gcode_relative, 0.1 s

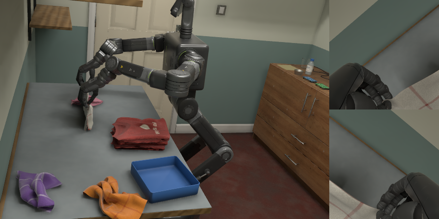R 514 48 137, 1 6 -100, 100 7 2, 0, tips 16 45 121, 20 60 125, 4 59 125, -12 55 122, -28 58 109. L 509 276 140, 1 -5 -100, -100 3 -1, 0, tips 16 -46 121, 22 -58 125, 4 -57 123, -12 -54 121, -27 -56 109. Base. Camera 586 1742 784, -26 -88 -40, -96 23 13

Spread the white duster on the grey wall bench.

G4 P0
